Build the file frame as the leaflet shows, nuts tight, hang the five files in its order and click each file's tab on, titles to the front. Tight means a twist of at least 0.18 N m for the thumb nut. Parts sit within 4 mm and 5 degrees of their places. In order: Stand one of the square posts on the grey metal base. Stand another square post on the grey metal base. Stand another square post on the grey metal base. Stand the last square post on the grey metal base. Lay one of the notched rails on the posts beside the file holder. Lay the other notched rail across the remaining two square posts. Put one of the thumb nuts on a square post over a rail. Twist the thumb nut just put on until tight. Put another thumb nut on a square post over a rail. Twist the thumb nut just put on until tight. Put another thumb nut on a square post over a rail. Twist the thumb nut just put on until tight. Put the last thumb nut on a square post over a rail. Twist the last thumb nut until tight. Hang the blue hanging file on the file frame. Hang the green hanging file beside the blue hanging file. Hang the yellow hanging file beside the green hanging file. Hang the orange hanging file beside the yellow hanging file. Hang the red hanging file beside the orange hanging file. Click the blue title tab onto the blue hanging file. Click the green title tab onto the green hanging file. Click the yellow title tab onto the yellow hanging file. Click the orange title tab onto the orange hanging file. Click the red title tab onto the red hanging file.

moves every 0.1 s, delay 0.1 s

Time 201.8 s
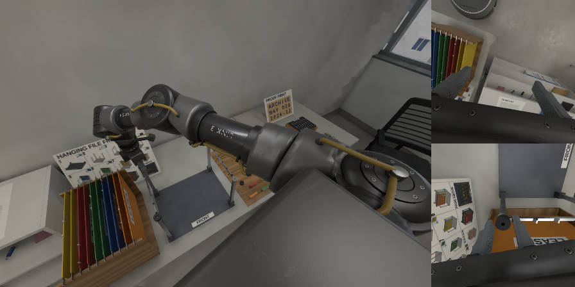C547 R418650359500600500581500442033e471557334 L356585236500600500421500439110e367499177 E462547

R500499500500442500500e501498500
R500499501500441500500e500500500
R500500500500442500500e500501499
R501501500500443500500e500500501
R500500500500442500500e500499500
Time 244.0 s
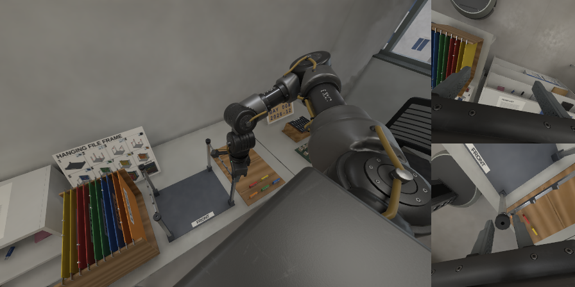C547 R519649346500600500467500594033e568552369 L356585236500600500421500439110e367499177 E462547

R500500500500440500500
R500500500500440500500
R500500499500440500500e500499500 Le500499500
R501500500500441500500
R500500500500453500500
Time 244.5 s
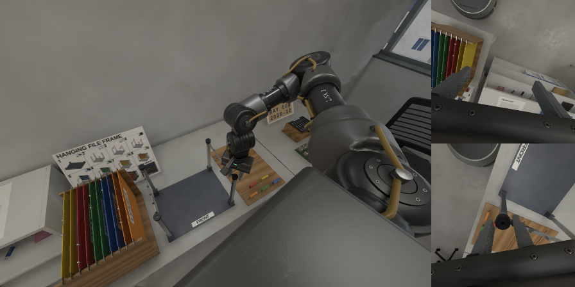C547 R519649346500600500402500519033e567551369 L356585236500600500421500439110e367499177 E462547

R500500500500475500500
hold
hold
hold
R500500500500523500481
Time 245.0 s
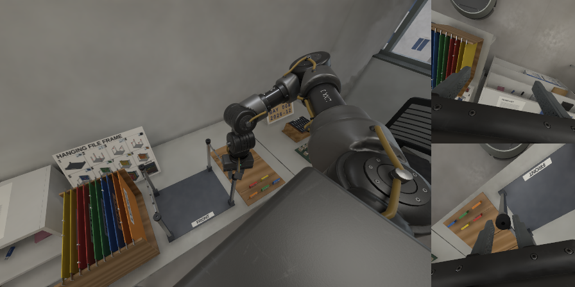C547 R519649346500600500401500487033e567552369 L356585236500600500421500439110e367499177 E462547

R500500500500546500500e500499501
R501500500500559500500
R500500500500560500500
R500500500500560500500e500499500 Le500500501
R500500500500560500500
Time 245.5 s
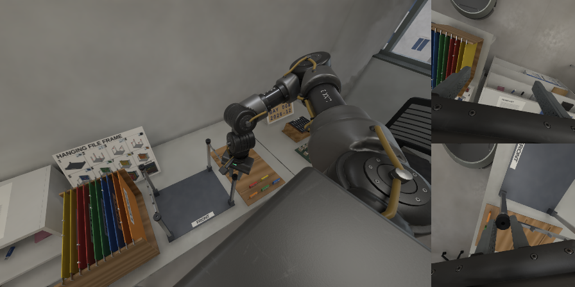C547 R519649346500600500429500571025e567552369 L356585236500600500421500439110e367499177 E462547

R500500500500560500500
R500500500500560500500e501500500
R500500500500559500500
R500500500500560500500
R500500500500560500500e501500500
